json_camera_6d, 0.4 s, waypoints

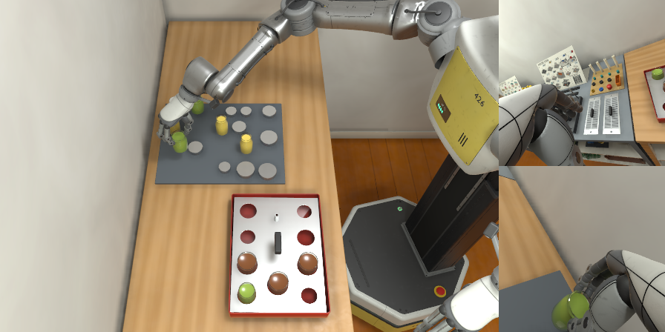R -223 -94 1441, -1 55 83, -86 43 -29, 36, tips 14 23 134, 26 75 136, 6 76 135, -11 45 61. L 379 296 890, 0 55 84, 85 -44 28, 104, tips 9 10 133, 25 -112 135, 6 -113 135, -11 -113 131. Base. Camera 1268, 0 -55 -83
{"right": {"position": [-0.223, -0.094, 1.441], "rotation": [0.515, 0.717, -0.469, -0.857, 0.427, -0.288], "gripper": 0.036, "thumb": [0.014, 0.023, 0.134], "index": [0.026, 0.075, 0.136], "middle": [0.006, 0.076, 0.135], "ring": [-0.011, 0.045, 0.061]}, "left": {"position": [0.379, 0.296, 0.890], "rotation": [-0.519, -0.713, 0.471, 0.855, -0.435, 0.283], "gripper": 0.104, "thumb": [0.009, 0.010, 0.133], "index": [0.025, -0.112, 0.135], "middle": [0.006, -0.113, 0.135], "ring": [-0.011, -0.113, 0.131]}, "base": [0.000, 0.000, 0.000]}

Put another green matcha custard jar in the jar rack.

{"right": {"position": [-0.141, -0.053, 1.386], "rotation": [0.598, 0.669, -0.440, -0.801, 0.500, -0.328], "gripper": 0.022, "thumb": [0.016, 0.046, 0.128], "index": [0.025, 0.063, 0.133], "middle": [0.007, 0.065, 0.132], "ring": [-0.011, 0.047, 0.060]}, "left": {"position": [0.379, 0.296, 0.890], "rotation": [-0.519, -0.712, 0.473, 0.855, -0.435, 0.284], "gripper": 0.104, "thumb": [0.009, 0.010, 0.133], "index": [0.025, -0.112, 0.135], "middle": [0.006, -0.113, 0.135], "ring": [-0.011, -0.113, 0.131]}, "base": [0.000, 0.000, 0.000]}
